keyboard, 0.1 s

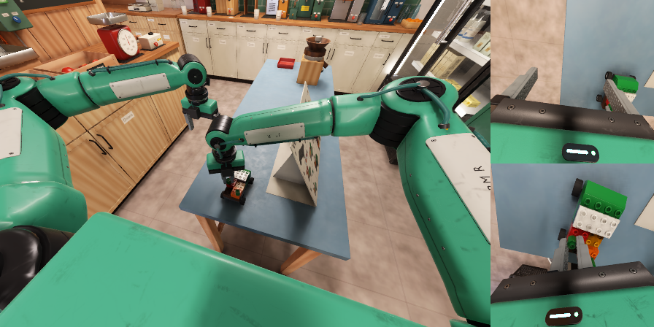R -59 482 331, 0 100 0, 99 0 16, 14. L -152 396 500, -1 100 0, 94 1 -35, 110. Base. Head 17 50. Camera 573, 0 77 64, 100 0 0

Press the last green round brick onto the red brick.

R> x14
